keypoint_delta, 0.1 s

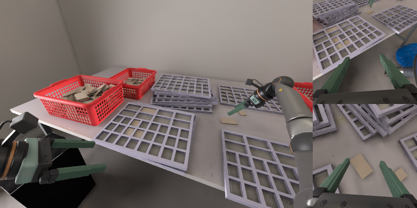R 421 397 571, -38 83 41, 74 1 67, 80. L -162 292 213, 64 60 49, 62 -2 -78, 80. Camera 1225, 0 53 85, 100 0 0

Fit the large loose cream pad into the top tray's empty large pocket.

R500504500 L500504500
